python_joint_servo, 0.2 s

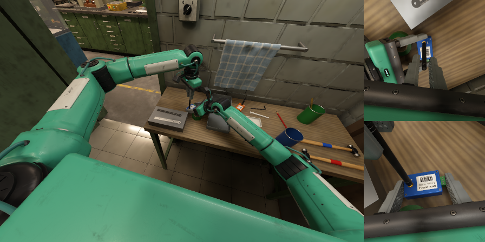R joints 50 16 -62 87 -123 46 -9, 662 108 820, 36 73 -59, 90 -44 0, 69. L joints 86 29 -84 89 -94 93 -164, 642 124 924, 1 0 -100, 68 73 1, 16. Torso joints 575. Base. Camera 129 22 1360, 60 17 -78, 28 -96 0
right.servo_j([0.872, 0.282, -1.076, 1.523, -2.140, 0.808, -0.154])
right.gripper.move(0.069)
left.servo_j([1.500, 0.513, -1.469, 1.547, -1.646, 1.630, -2.865])
left.gripper.move(0.016)
torso.move(0.575)
base.move(0.000, 0.000, 0.000)

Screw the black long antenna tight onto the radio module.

right.servo_j([0.871, 0.282, -1.075, 1.523, -2.139, 0.807, -0.155])
right.gripper.move(0.059)
left.servo_j([1.499, 0.514, -1.467, 1.551, -1.655, 1.630, -2.744])
